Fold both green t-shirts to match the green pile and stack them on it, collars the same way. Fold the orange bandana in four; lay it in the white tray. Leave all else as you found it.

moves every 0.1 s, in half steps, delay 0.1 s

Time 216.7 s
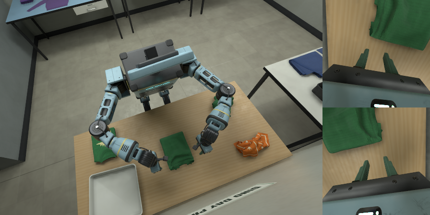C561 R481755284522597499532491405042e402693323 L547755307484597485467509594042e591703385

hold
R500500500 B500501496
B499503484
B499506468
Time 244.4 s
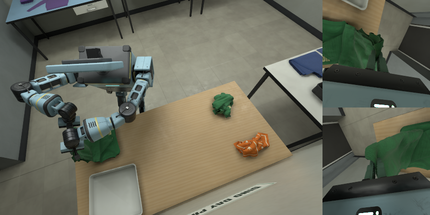C561 R336722333459588477583547529007e288666375 L352722299456589484417454470008e440689348

R492520499 L499520497
R496522500 L501524498
R504528502 L504528500
R513532505 L510532502
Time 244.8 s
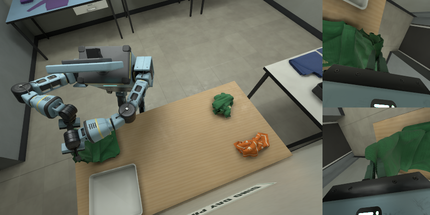C561 R335727333459588477583547529007e288668374 L351727298456589484417454470008e440692347

R520530508 L517530505499500502500
R526528511499502502500 L523528507
R530524512498502504500 L525524508498500504500
R531520513500500504500e535500478 L527520509498500506500
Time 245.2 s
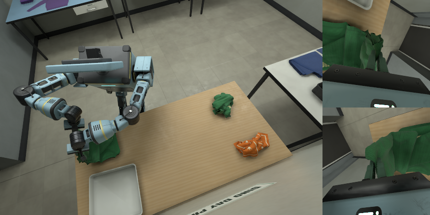C561 R340734334458588477583548529007e292670370 L355734300455588484417453470008e448697346

R531518513500500504500e534498480 L528518510
R530516512498500504500e534498481 L528514510498500504500
R528512511498500504500 L528512510498500504500
R526508511498500504500 L527508509498500504500
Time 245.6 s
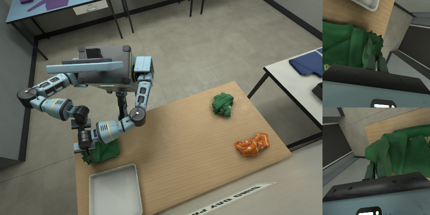C561 R346737337455586476582551528007e300670366 L361737302453586483419449471008e457700345

R524506510 L523506507
R520504508501500503500 L521504507499500502500
R518502508 L519502506
R517500507499500502500 L516500504499498502500
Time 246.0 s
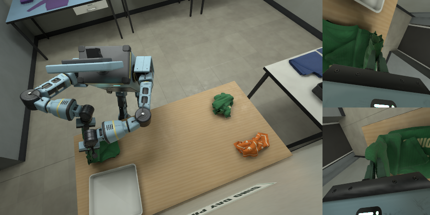C561 R351739339453585476580552528007e305670363 L365739304451585482420448471008e463701345

R509500504 L509500504
L504500502
hold
hold
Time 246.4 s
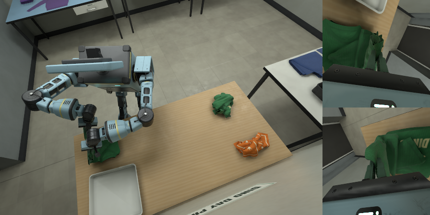C561 R353739339453585475580553528007e306670363 L367739304451585482420447470007e465701345

hold
hold
R507502503499500502500e512492498 L506500502499500502500
R515504506e528486496 L513502505498500504500
R518504508498502504500e530484495 L517506505498500504500
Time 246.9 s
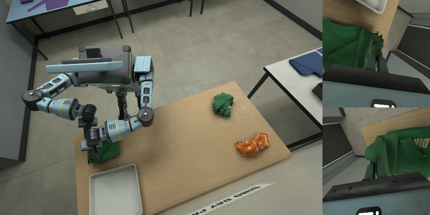C561 R354739340452584475580553528007e309669362 L368739305450585481421447470007e467702345

R518502508498502504500e532484496 L517504505498500504500
R518506509500500504500 L518506508498500504500
R520508510500500506500 L520508508498500506500
R524510510498500506500 L523510507498500506500
